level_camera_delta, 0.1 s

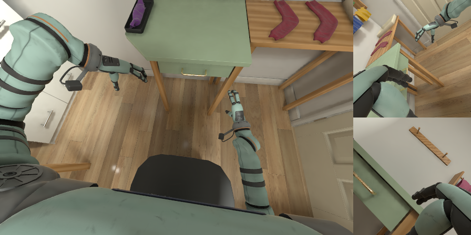R 223 500 250, -4 62 79, -3 -79 62, 81, tips 12 -11 103, 18 89 104, 3 90 105. L -170 339 247, 0 100 0, -93 0 -36, 81, tips 13 11 103, 18 -89 104, 3 -89 106. Base. Camera 1203, -4 94 34, 100 4 0

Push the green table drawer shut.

done
